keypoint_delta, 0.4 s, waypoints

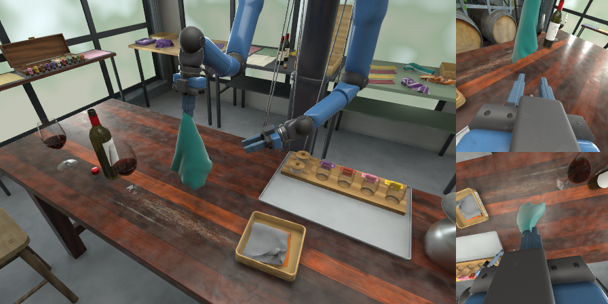R -137 389 752, -13 97 -18, -86 -2 50, 2. L 64 549 791, -94 31 -13, -14 -1 99, 31. Base. Camera 724, -1 59 81, 100 1 0

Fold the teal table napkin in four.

R501500498500500493500502508 B500500500
